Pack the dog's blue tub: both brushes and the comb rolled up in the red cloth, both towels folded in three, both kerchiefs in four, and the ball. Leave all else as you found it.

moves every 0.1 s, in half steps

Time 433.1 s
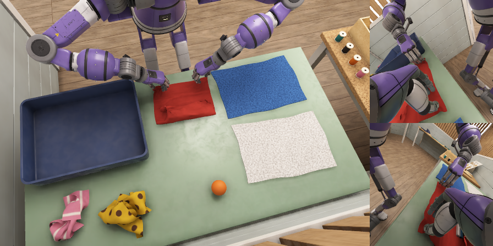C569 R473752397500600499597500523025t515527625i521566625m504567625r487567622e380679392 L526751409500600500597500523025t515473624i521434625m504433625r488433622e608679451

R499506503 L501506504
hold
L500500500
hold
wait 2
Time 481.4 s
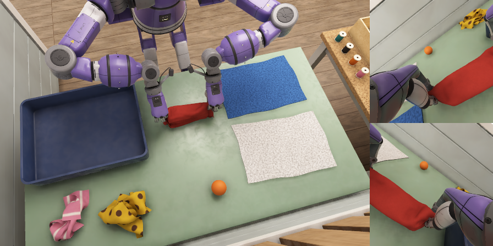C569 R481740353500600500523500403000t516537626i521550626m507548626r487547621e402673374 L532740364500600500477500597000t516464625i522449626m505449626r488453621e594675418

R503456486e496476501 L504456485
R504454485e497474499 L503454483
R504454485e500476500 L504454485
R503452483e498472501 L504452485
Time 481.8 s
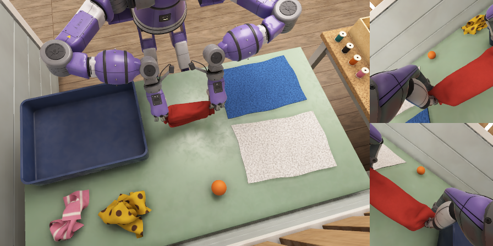C569 R482730350500600500523500403000t516537626i521550626m507548626r487547621e402668374 L533730360500600500477500597000t516464625i522449626m505449626r488453621e594669418

R502456484 L504456485
R504456485 L503456486
R504454485 L502454484
R504454485 L504456485
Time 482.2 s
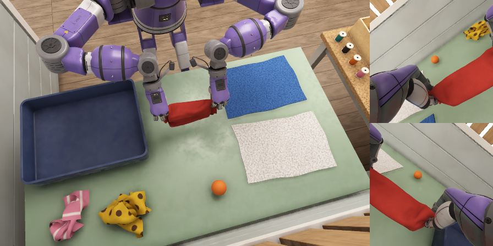C569 R483720347500600500523500403000t516537626i521550626m507548626r487547621e402663375 L534720357500600500477500597000t516463625i522449626m505449626r488453621e594664418

R504458485 L504458485
R503474491 L503472491e497480499
R501490497e498488501
hold
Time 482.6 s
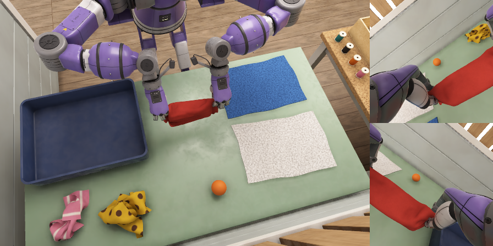C569 R483716345500600500523500403000t516537626i521550626m507548626r487547621e402660375 L534716355500600500477500597000t516463625i522449626m505449626r488453621e594660418

hold
R501502502
hold
hold
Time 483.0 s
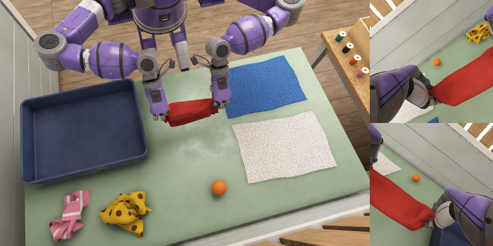C569 R483716345500600500523500403000t516537626i521550626m507548626r487547621e402659375 L534716355500600500477500597000t516463625i522449626m505449626r488453621e594660418

hold
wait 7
B500499500
hold
B500498500
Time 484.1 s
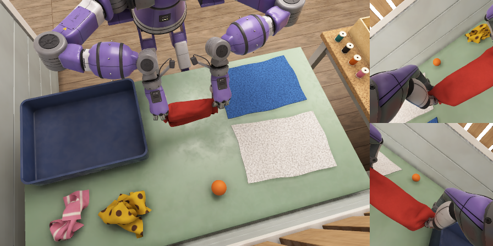C569 R483716345500600500523500403000t516537626i521550626m507548626r487547621e402659375 L534716355500600500477500597000t516463625i522449626m505449626r488453621e594660418

B500498500
B500497500
B500497500
B500497500
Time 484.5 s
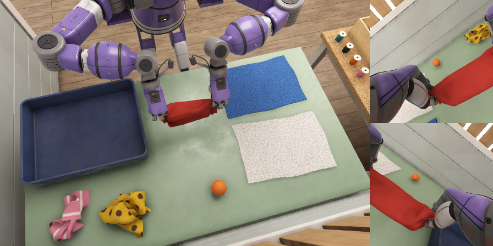C569 R482716345500600500523500403000t516537626i521550626m507548626r487547621e401659374 L533716355500600500477500597000t516463625i522449626m505449626r488453621e593660418

B500497500
B500496500
B500496500
B500495500
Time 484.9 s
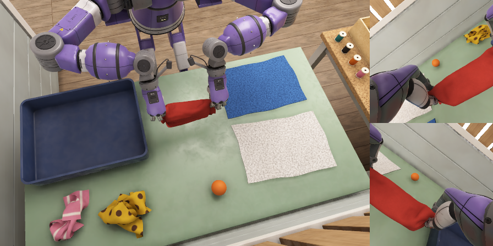C569 R480716344500600500523500403000t516537626i521550626m507548626r487547621e399659374 L531716355500600500477500597000t516463625i522449626m505449626r488453621e591660418

B500495500
B500495500
B500495500
B501495500
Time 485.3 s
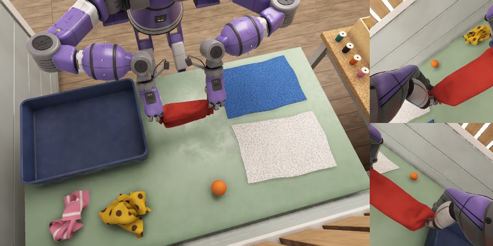C569 R478716344500600500523500403000t516537626i521550626m507548626r487547621e397659373 L529716354500600500477500597000t516463625i522449626m505449626r488453621e589660417

B501495500
B500495500
B500495500
B500494500
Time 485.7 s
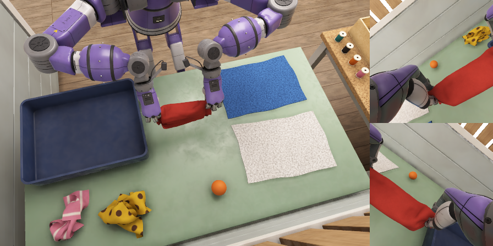C569 R476716343500600500523500403000t516537626i521550626m507548626r487547621e395659373 L527716354500600500477500597000t516463625i522449626m505449626r488453621e587660416

B500494500
B500495500
B500495500
B500495500
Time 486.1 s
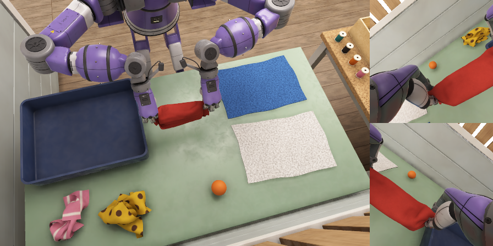C569 R474716343500600500523500403000t516537626i521550626m507548626r487547621e393659372 L525716353500600500477500597000t516463625i522449626m505449626r488453621e584660416

B500495500
B500495500
B500496500
B500496500
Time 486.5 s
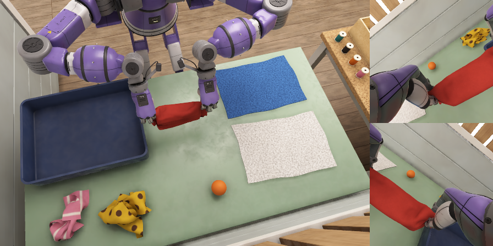C569 R472716342500600500523500403000t516537626i521550626m507548626r487547621e391659372 L522716352500600500477500597000t516463625i522449626m505449626r488453621e582660415

B500496500
B500497500
B500497500
hold
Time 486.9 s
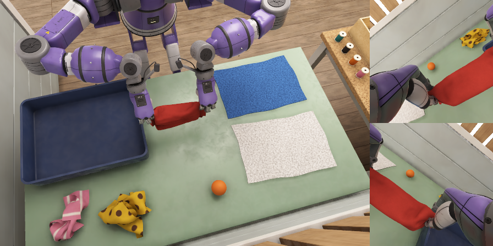C569 R470716342500600500523500403000t516537626i521550626m507548626r487547621e389659371 L521716352500600500477500597000t516463625i522449626m505449626r488453621e581660415

B500498500
B500498500
hold
B500499500
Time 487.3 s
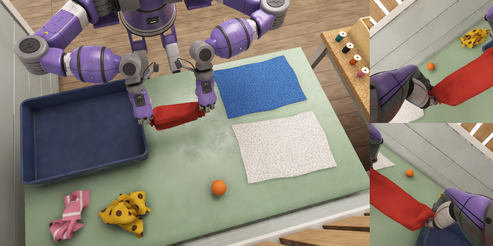C569 R470716342500600500523500403000t516537626i521550626m507548626r487547621e388659371 L520716352500600500477500597000t516463625i522449626m505449626r488453621e580660415

hold
hold
hold
B500499500
hold
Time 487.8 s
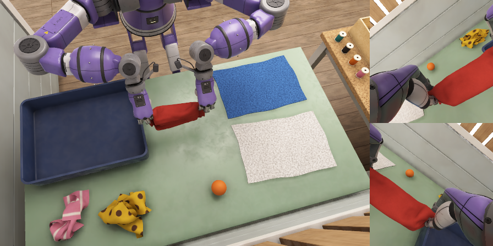C569 R469716342500600500523500403000t516537626i521550626m507548626r487547621e388659371 L520716352500600500477500597000t516463625i522449626m505449626r488453621e580660415

B500498500
B501497500
B501497500
B500497500
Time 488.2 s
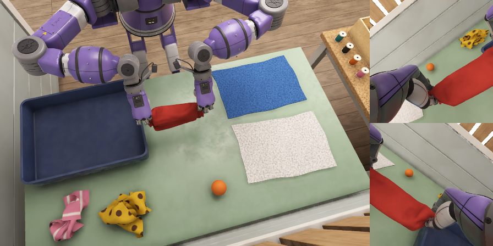C569 R468716341500600500523500403000t516537626i521550626m507548626r487547621e387659371 L519716351500600500477500597000t516463625i522449626m505449626r488453621e579660414

B500497500
B500497500
B500496500
B500495500
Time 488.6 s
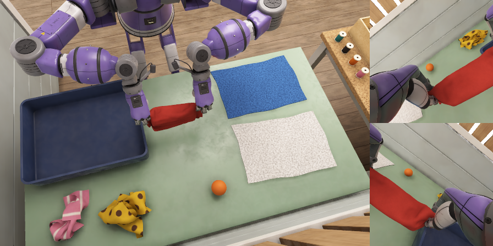C569 R467716341500600500523500403000t516537626i521550626m507548626r487547621e386659370 L518716351500600500477500597000t516463625i522449626m505449626r488453621e578660414

B500495500
B500495500
B500495500
B500495500
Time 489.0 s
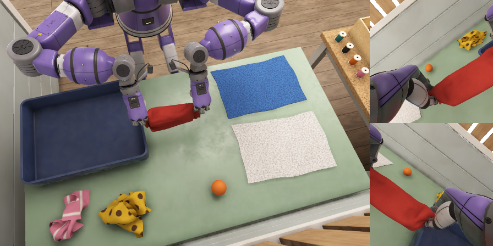C569 R465716340500600500523500403000t516537626i521550626m507548626r487547621e384659370 L515716351500600500477500597000t516463625i522449626m505449626r488453621e575660413

B500495500
B500495500
B500495500
B500495500
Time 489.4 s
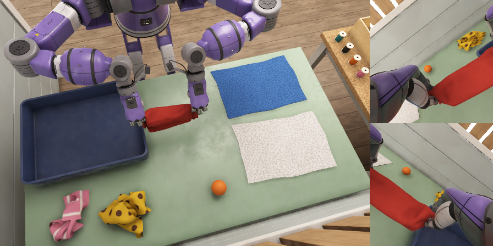C569 R462716340500600500523500403000t516537626i521550626m507548626r487547621e381659369 L513716350500600500477500597000t516464625i522449626m505449626r488453621e573660413

B500495500
B500494500
B500495500
B500495500
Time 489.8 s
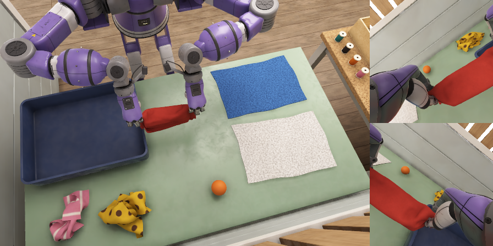C569 R460716339500600500523500403000t516537626i521550626m507548626r487547621e379659369 L511716349500600500477500597000t516464625i522449626m505449626r488453621e571660412

L500500500 B500495500
B501495500
B501496500
B500496500
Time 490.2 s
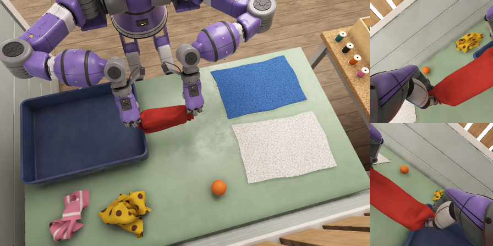C569 R458716338500600500523500403000t516537626i521550626m507548626r487547621e377659368 L509716349500600500477500597000t516463625i522449626m505449626r488453621e569660412

B500496500
B500497500
B500497500
B500497500
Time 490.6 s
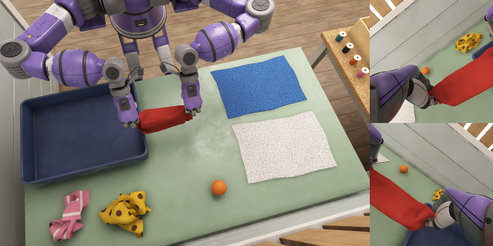C569 R457716338500600500523500403000t516537626i521550626m507548626r487547621e376659368 L508716348500600500477500597000t516463625i522449626m505449626r488453621e567660411

hold
B500498500
hold
hold
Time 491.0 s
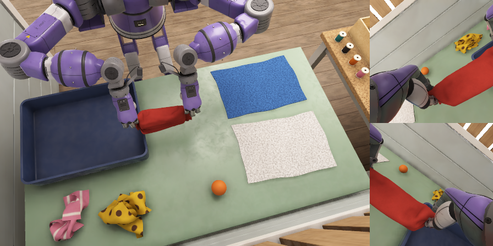C569 R456716338500600500523500403000t516537626i521550626m507548626r487547621e375659367 L507716348500600500477500597000t516464625i522449626m505449626r488453621e567660411

hold
B500499500
hold
hold
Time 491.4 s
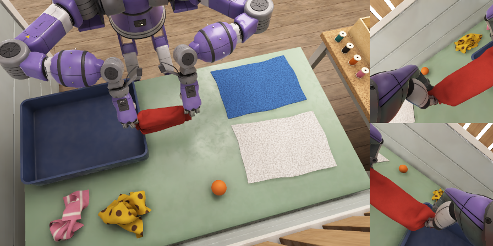C569 R456716338500600500523500403000t516537626i521550626m507548626r487547621e375659367 L506716348500600500477500597000t516464625i522449626m505449626r488453621e566660411

B500499500
B500498500
B500498500
B500497500
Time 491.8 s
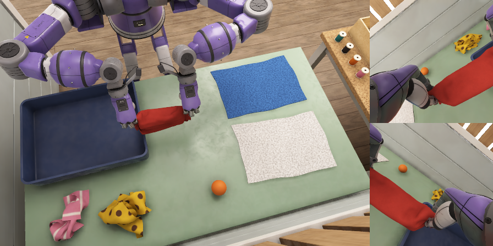C569 R455716338500600500523500403000t516537626i521550626m507548626r487547621e374659367 L506716348500600500477500597000t516464625i522449626m505449626r488453621e566660411

B500497500
B500497500
B500496500
B500496500
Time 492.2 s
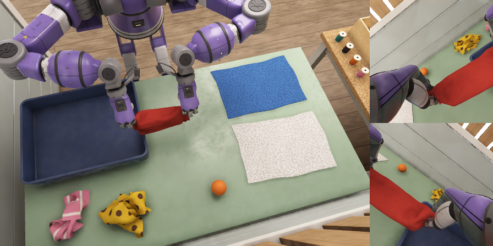C569 R454716337500600500523500403000t516537626i521550626m507548626r487547621e373659367 L504716348500600500477500597000t516464625i522449626m505449626r488453621e564660410

B500496500
B500496500
B500495500
B500495500
